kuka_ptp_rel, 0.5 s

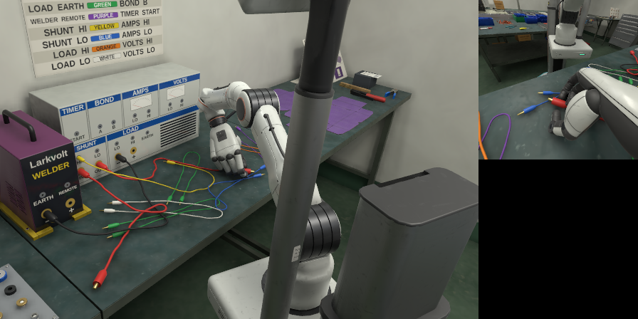R joints 6 55 58 -66 144 153, 581 -142 0, -21 -43 -88, -90 44 0, 17, tips 24 40 154, 24 94 156, 9 62 106, -14 57 94, -30 55 85. Torso joints 410. Base. Camera -440 486 717, 75 -44 -49, -47 -88 8

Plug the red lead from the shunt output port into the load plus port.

PTP_REL {A1 -0.10, A2 -0.26, A3 0.76, A4 0.87, A5 -0.99, A6 0.94}
GRIP(15.3)
SET_thumb({thumb_x 0.2, thumb_y 2.5, thumb_z 0.5})
SET_index({index_x 0.2, index_y -1.8, index_z 0.9})
